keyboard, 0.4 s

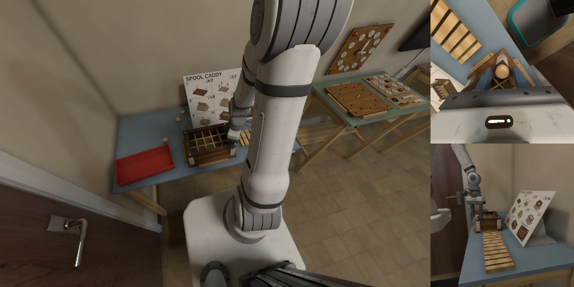R 88 621 432, 0 100 0, -31 0 -95, 46. Base. Camera 738, 0 83 56, 100 0 0

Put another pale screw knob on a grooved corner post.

> a1 r27
